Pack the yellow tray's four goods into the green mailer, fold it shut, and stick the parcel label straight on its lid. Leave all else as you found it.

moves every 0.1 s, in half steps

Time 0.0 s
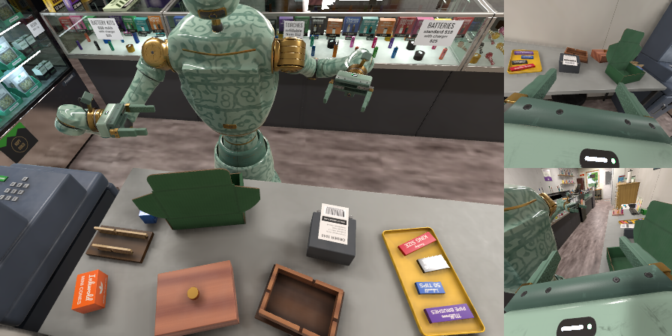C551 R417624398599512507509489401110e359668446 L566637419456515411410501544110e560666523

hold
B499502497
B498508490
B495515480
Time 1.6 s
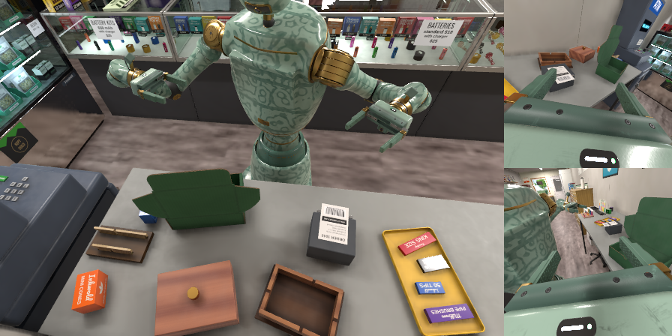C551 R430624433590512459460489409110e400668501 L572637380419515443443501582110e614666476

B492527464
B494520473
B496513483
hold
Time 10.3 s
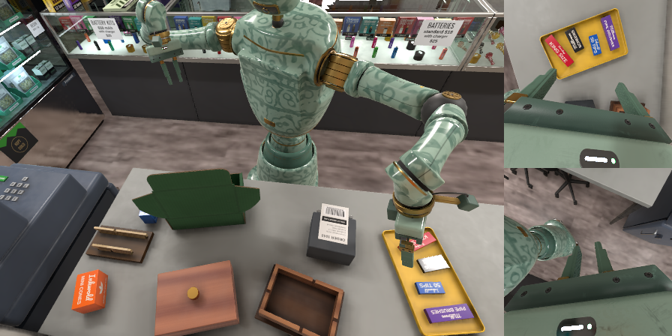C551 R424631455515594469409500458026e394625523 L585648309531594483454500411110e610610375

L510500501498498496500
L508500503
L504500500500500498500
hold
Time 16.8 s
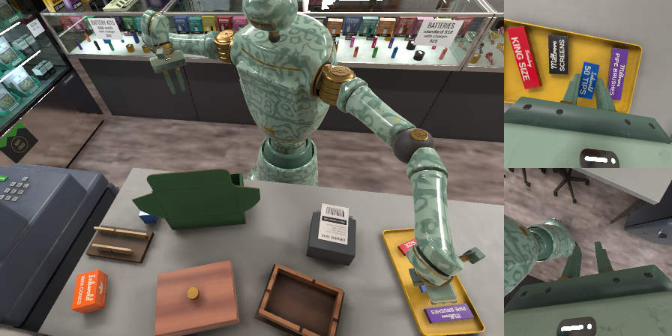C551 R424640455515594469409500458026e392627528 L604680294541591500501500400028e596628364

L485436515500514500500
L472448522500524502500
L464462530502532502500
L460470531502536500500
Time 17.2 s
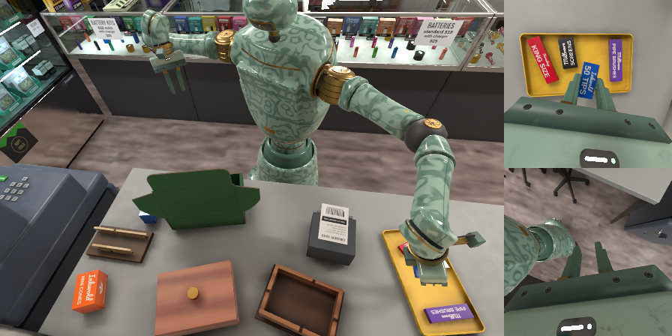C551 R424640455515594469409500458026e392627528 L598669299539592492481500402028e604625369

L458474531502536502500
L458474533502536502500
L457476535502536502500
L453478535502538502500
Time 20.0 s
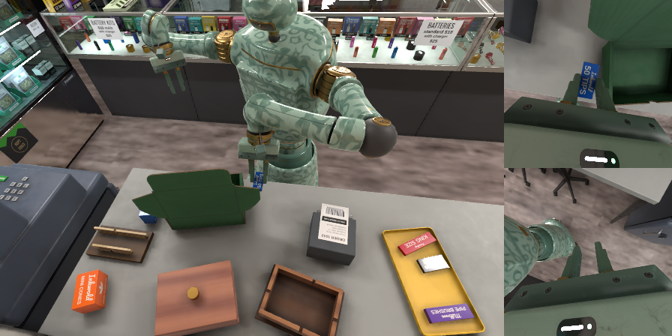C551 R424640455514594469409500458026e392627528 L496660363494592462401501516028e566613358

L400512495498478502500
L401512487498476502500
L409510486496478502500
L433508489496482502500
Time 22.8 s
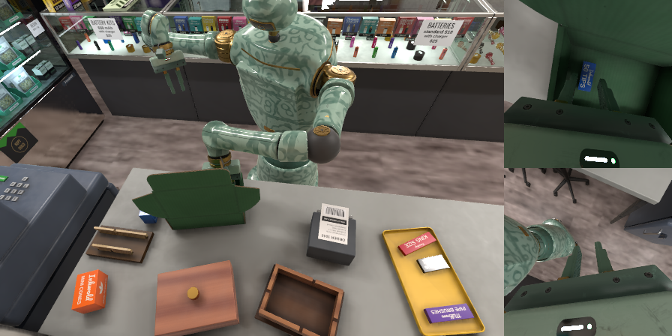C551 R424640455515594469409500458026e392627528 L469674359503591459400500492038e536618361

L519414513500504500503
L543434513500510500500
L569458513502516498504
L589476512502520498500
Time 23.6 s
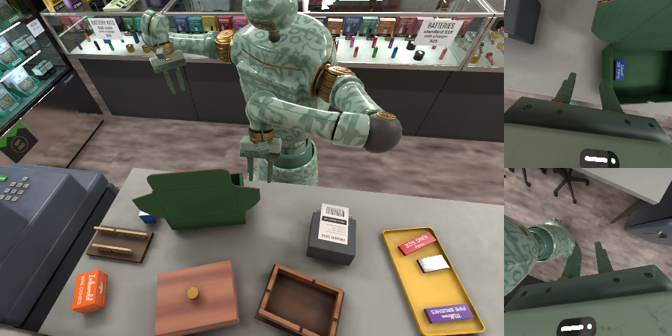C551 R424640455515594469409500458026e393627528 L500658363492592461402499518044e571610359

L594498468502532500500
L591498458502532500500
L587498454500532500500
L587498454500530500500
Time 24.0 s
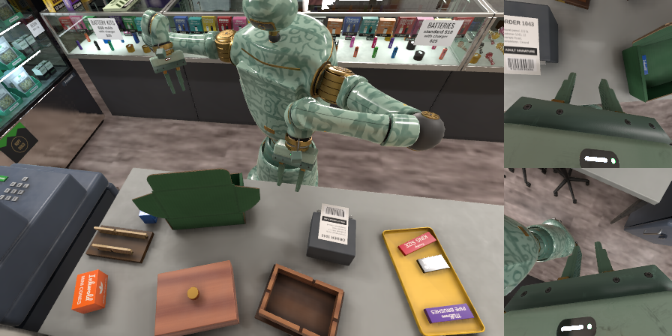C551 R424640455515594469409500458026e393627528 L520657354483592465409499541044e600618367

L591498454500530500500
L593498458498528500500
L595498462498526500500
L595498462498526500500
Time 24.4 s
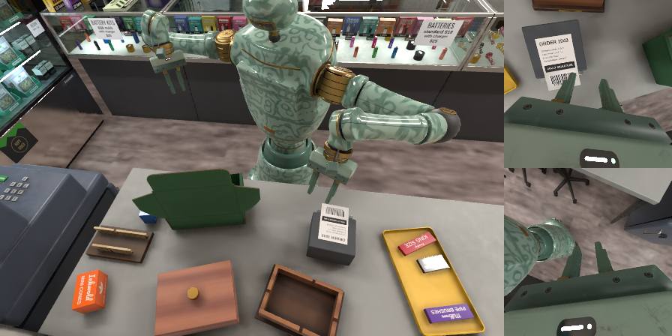C551 R424640455515594469409500458026e393627528 L541657345476592469420499560044e620628382

L597498463498526500500e548536563
L597500465500524498500e536534555
L597500465500524498500e529526546
L595504464498524498500e523516540
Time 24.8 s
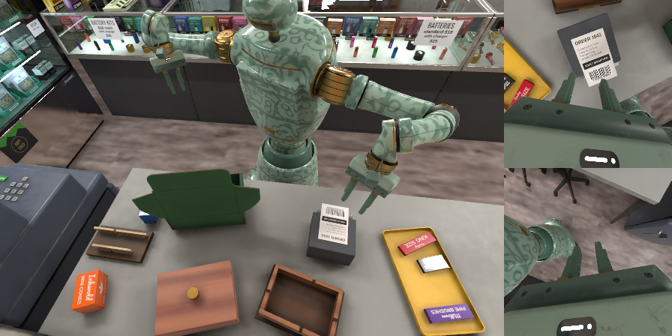C551 R424640455515594469409500458026e392627528 L560658339471592473431499573044e629635395

L597512465498524498500e518508533
L593518466500522498500e514504527
L591524466500520498500e511502519
L591532466500518498500
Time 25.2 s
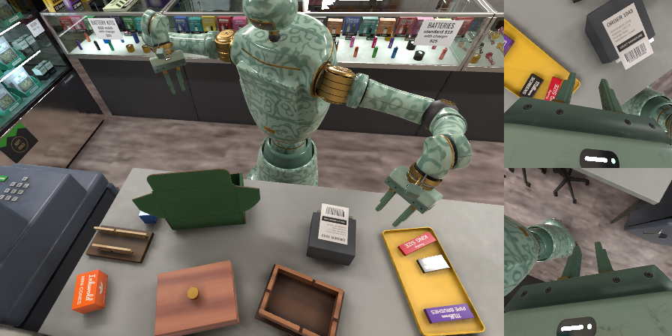C551 R424640455515594469409500458026e393627528 L584662331467592480447499585044e632637402

L589540466500518498500
L584542468498516498500
L576540471498514498500
L556532480500510496500e497500492
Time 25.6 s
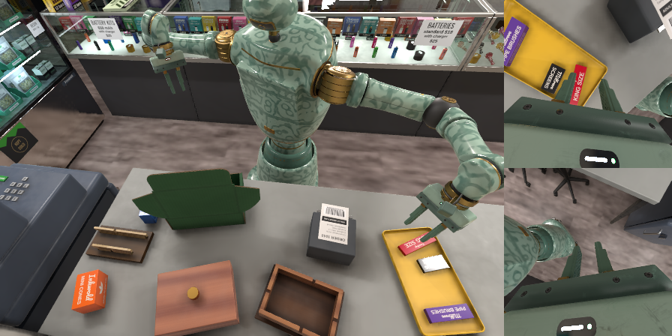C551 R424640455515594469409500458026e393627528 L602671324465592484458499591044e633635402

L535520486500506496500
L515508493498504498500
L504502498
hold
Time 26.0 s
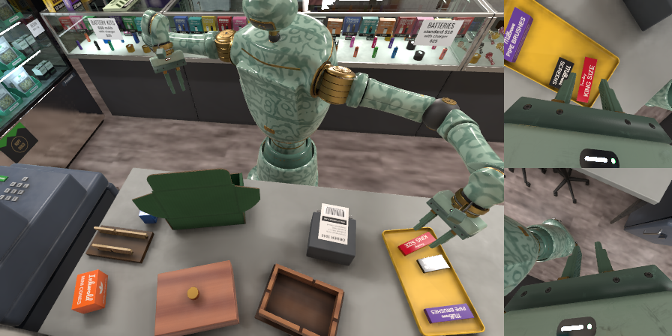C551 R424640455515594469409500458026e393627528 L607674323465593485461500592044e632635401

hold
hold
L502520502
L504542506
L504546504
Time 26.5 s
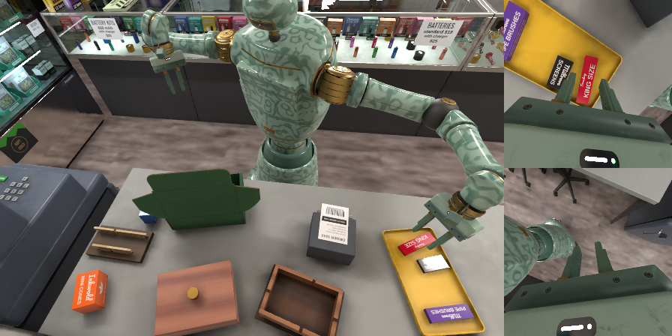C551 R424640455515594469409500458026e393627528 L607678323466593485461500592044e633636402

L504538504
L502530502
L500524502e498510502
L502514500e498510498
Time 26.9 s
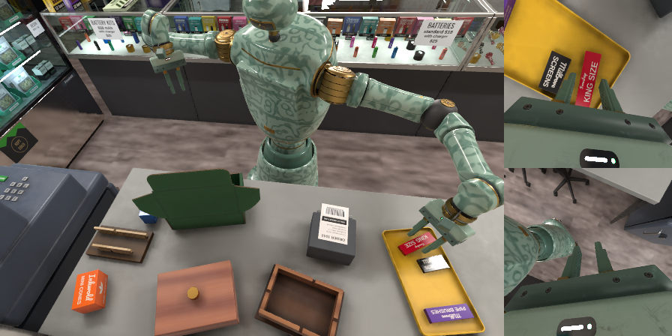C551 R424640455515594469409500458026e393627528 L607686323466593485461500592044e633638403

hold
hold
L500498502500500500497
hold
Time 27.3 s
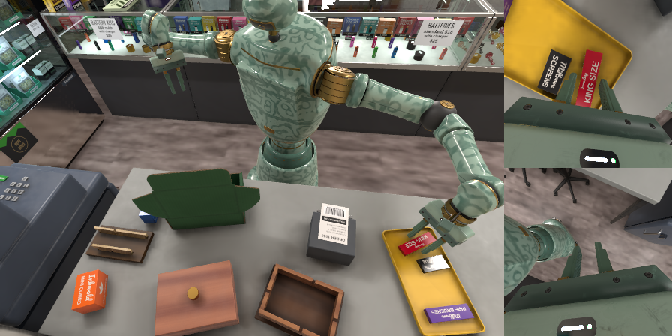C551 R424640455515594469409500458026e393627528 L608686323466593485461500592042e633639403

L500498502500500500497
hold
L500500500500500500497
L500500500
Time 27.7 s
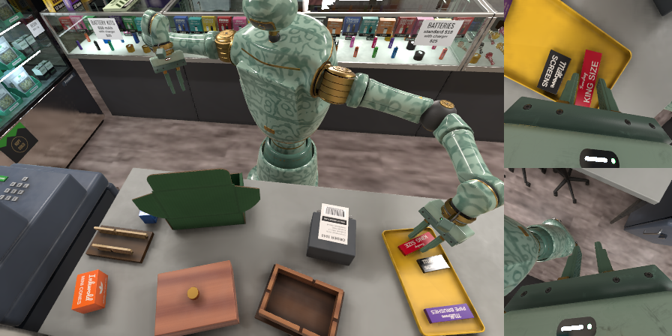C551 R424640455515594469409500458026e393627528 L607686323466593485461500592035e633639403

L500500500500500500497
hold
L500498500500500500497
hold
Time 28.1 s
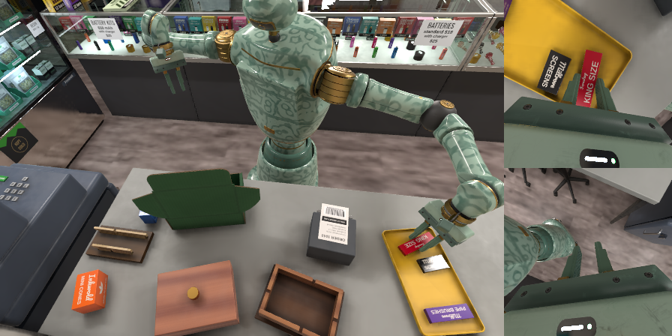C551 R424640455515594469409500458026e393627528 L607686323466593485461500592029e633639403

L500498502500500500497
hold
hold
L502500500
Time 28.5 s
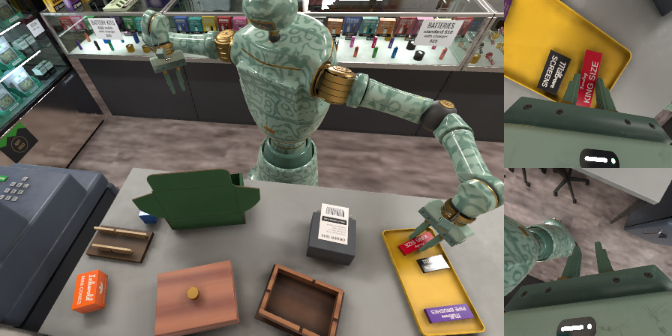C551 R424640455515594469409500458026e393627528 L607686323466593485461500592028e633639403

hold
hold
hold
L500476502
L496452502
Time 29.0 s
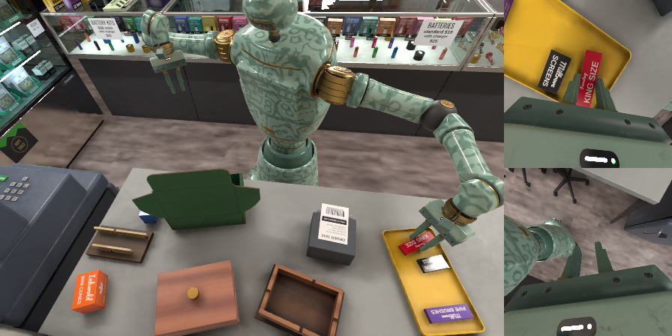C551 R424640455515594469409500458026e392627528 L608684323466593485461500592028e633638403

L481434507500498500500
L461426513500494500500e500492498
L438430522500490500500
L420440529500486500500
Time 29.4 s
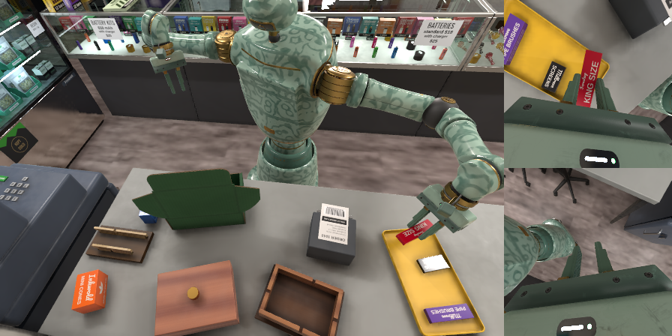C551 R424640455515594469409500458026e392627528 L599669326467593483456501590028e633636403

L409450534502484502500e498504494
L407458534502484502500e493504485
L405466534500482500500e491500479
L405476536500480500500e490496473
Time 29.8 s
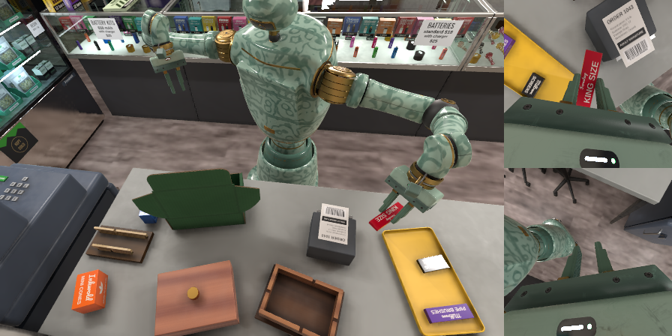C551 R424640455515594469409500458026e393627528 L582660332469593480446500584028e632636401

L401484535502480502500e482492469
L399492535502480502500e477488460
L399498537502478502500e471482454
L399500537502476500500e464476447
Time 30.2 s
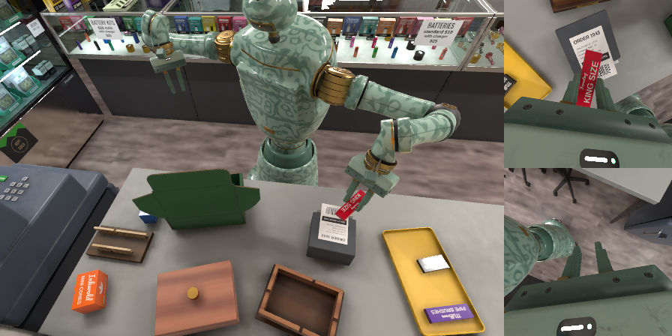C551 R424640455515594469409500458026e392627528 L557657340473593474431500573028e627633392

L399500537500478500500
L397502539500478500500
L401502539502476500500e433458431
L403500541502474502500e420452432
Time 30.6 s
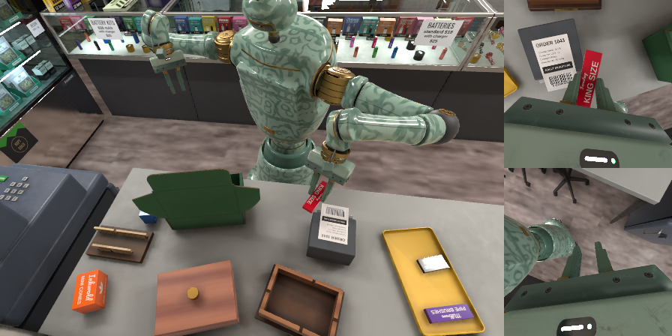C551 R424640455515594469409500458026e392627528 L534658348479593470420501559028e615625377

Re500502498 L405500548500472502500e408450436
L408502550500472500500
L409500546500472500500
L409500546500472500500
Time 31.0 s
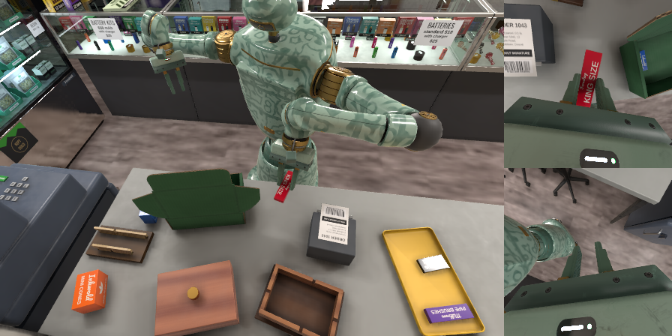C551 R424640455515594469409500458026e392627528 L513658358485593465409500541028e592615364

L407502538500470500500
L404504523500472500500
L399506509500474500500
L398508497500474502500
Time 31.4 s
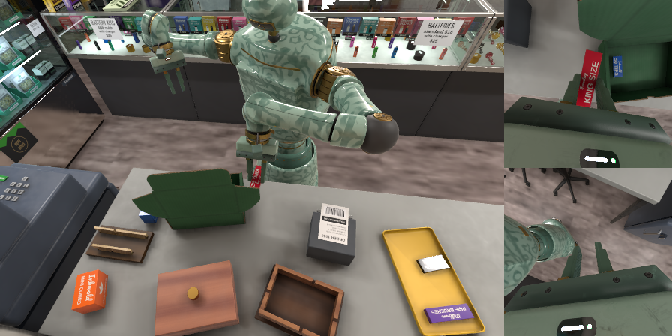C551 R424640455514594469409500458026e392627528 L491659363493593463402501520028e563610359

L397510489500474502500
L397510485500474502500
L399508485498476502500
L407508486498478502500
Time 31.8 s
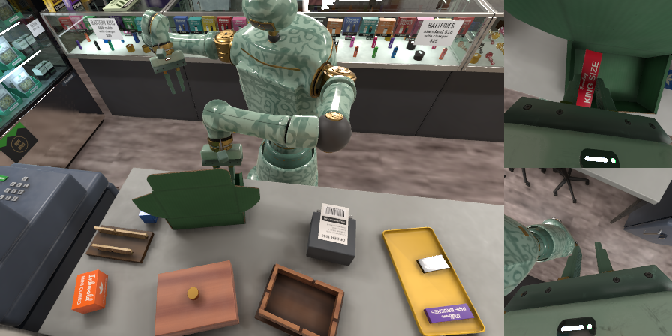C551 R424640455514594469409500458026e392627528 L468661360500593463400501500028e538610362

L433506487500484502500
L457504491500490502500
L480500493
hold
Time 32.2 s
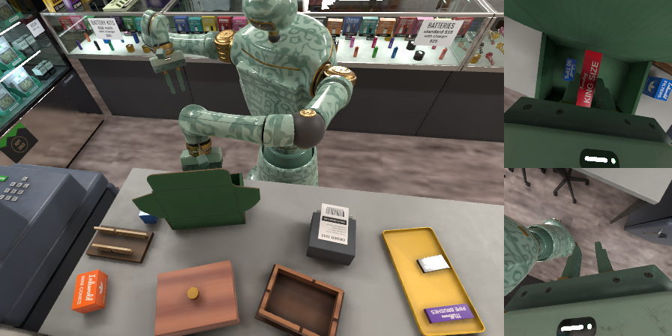C551 R424640455515594469409500458026e392627528 L458662358503593463400500491028e527612367

hold
hold
hold
L502526494
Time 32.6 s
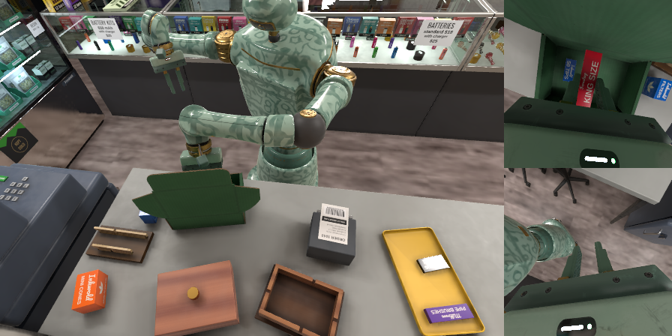C551 R424640455515594469409500458026e392627528 L458662358503593463400500492028e527612366

L503556488
L503578492
L502586498
L502574502
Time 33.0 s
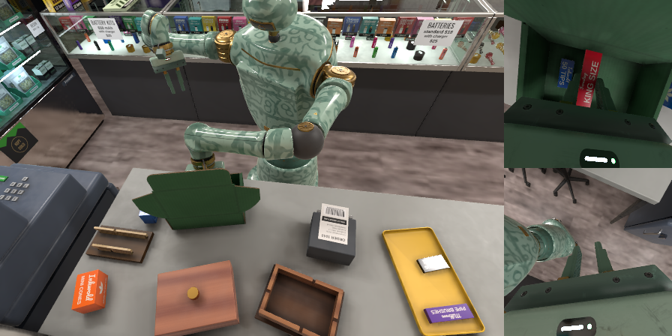C551 R424640455515594469409500458026e392627528 L458678356503593463400500492028e527621365

L502556502
L500534502
L500518500500500500510
hold
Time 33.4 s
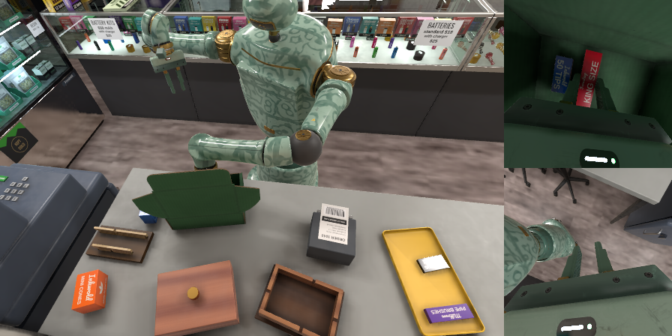C551 R424640455515594469409500458026e392627528 L458685356503593462400500492028e527626365

hold
hold
hold
hold
L500488502
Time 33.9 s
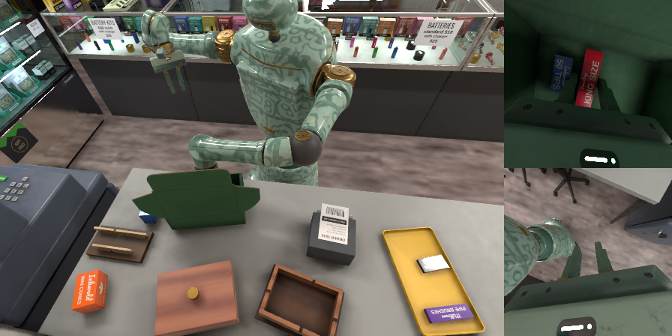C551 R424640455515594469409500458026e392627528 L458686356503593462400500492038e527627365

L500470504
L499438508
L501414510
L509408513500502500500
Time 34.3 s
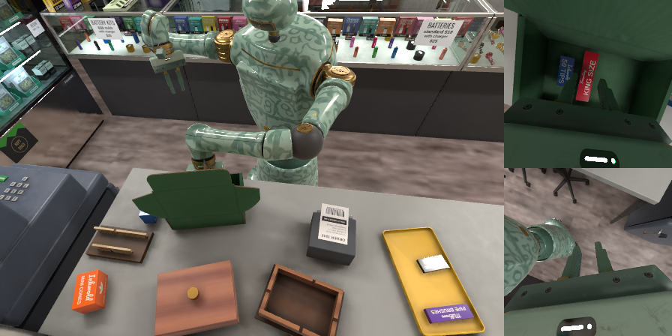C551 R424640455515594469409500458026e392627528 L458674358503593463400500492038e527619365

L519414513500504500504
L543436513500510500500
L567458513500516500504
L590478510500520498500
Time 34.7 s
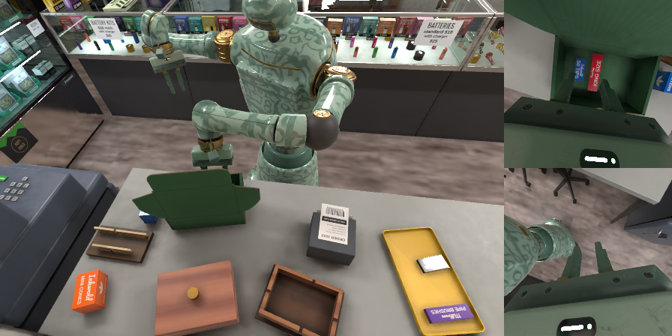C551 R424640455515594469409500458026e392627528 L467660361499593462400499500046e536610363

L599488511498524498503
L603492511498526500500
L604492509500526500504
L602494501502526498500
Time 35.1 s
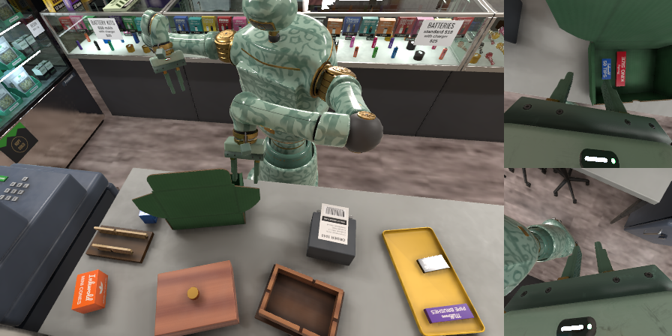C551 R424640455515594469409500458026e392627528 L489658363492592461402499519053e560609359

L599496493500526498500
L596496481500528500500
L594498468500530500500
L591498456502532500500
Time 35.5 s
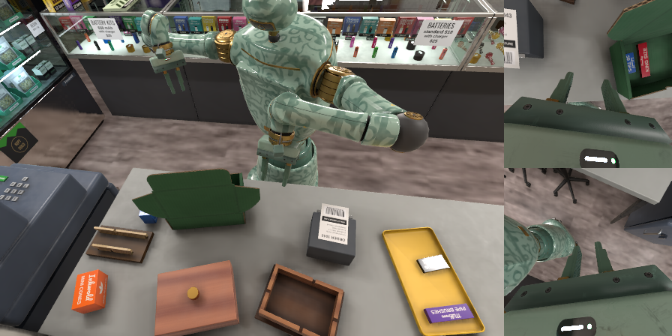C551 R424640455515594469409500458026e392627528 L510657359484592464408500539053e588614362

L588500452500532500500
L588498450500530500500
L590498450500528500500
L590498452498528500500
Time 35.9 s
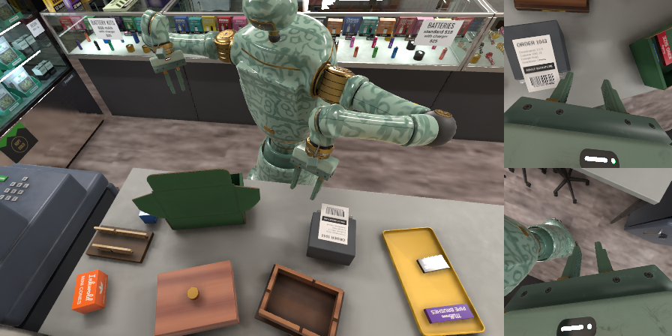C551 R424640455515594469409500458026e392627528 L530657349476592469420499560053e613624375

L589498454498526500500
L591498454500526500500
L591498452498526500500
L591500454498526498500e529524542
